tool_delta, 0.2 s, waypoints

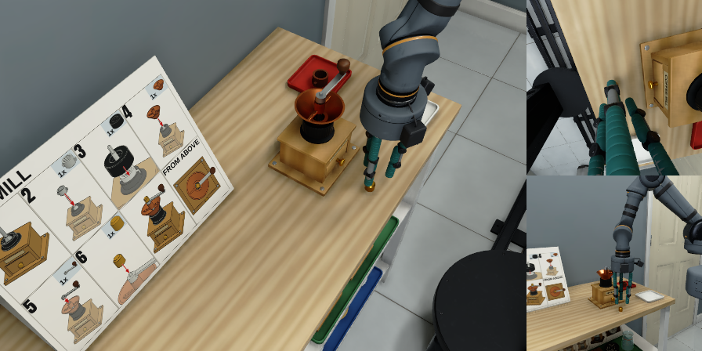R 206 808 626, -1 100 0, -100 -1 9, 38. Camera 864, -1 80 61, 100 1 0

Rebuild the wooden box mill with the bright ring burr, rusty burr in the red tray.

R501503519501499500500
